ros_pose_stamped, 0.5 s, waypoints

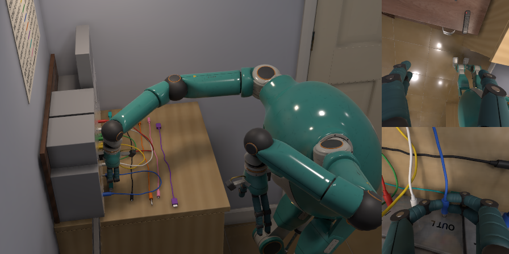R 669 -222 37, 7 -20 -98, 6 98 -20, 5, tips 0 -12 129, 12 9 130, -12 10 131. L 364 311 262, 0 0 -100, 0 -100 0, 126, tips 0 75 145, 12 -74 147, -12 -74 147. Base. Camera 847 1272 1305, -25 -77 -58, -95 31 -1
right_pose: {position: {x: 0.6691, y: -0.2215, z: 0.0374}, orientation: {x: 0.025, y: 0.994, z: -0.102, w: 0.038}}
right_gripper: {position: 0.0049}
right_thumb: {thumb_x: 0.0000, thumb_y: -0.0122, thumb_z: 0.1287}
right_index: {index_x: 0.0115, index_y: 0.0094, index_z: 0.1303}
right_middle: {middle_x: -0.0115, middle_y: 0.0101, middle_z: 0.1310}
left_pose: {position: {x: 0.3638, y: 0.3114, z: 0.2620}, orientation: {x: 1.000, y: 0.001, z: 0.002, w: 0.001}}
left_gripper: {position: 0.1261}
left_thumb: {thumb_x: 0.0000, thumb_y: 0.0751, thumb_z: 0.1454}
left_index: {index_x: 0.0115, index_y: -0.0740, index_z: 0.1466}
left_middle: {middle_x: -0.0115, middle_y: -0.0740, middle_z: 0.1466}
base: {forward: 0.0000, left: 0.0000, turn_left: 0.000}

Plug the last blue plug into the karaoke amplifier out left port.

right_pose: {position: {x: 0.6880, y: -0.2256, z: 0.0374}, orientation: {x: 0.026, y: 0.993, z: -0.103, w: 0.053}}
right_gripper: {position: 0.0001}
right_thumb: {thumb_x: 0.0000, thumb_y: 0.0106, thumb_z: 0.1108}
right_index: {index_x: 0.0115, index_y: -0.0097, index_z: 0.1173}
right_middle: {middle_x: -0.0115, middle_y: -0.0117, middle_z: 0.1161}
left_pose: {position: {x: 0.3658, y: 0.3111, z: 0.2614}, orientation: {x: 1.000, y: 0.001, z: 0.001, w: 0.001}}
base: {forward: 0.0002, left: 0.0000, turn_left: 0.000}
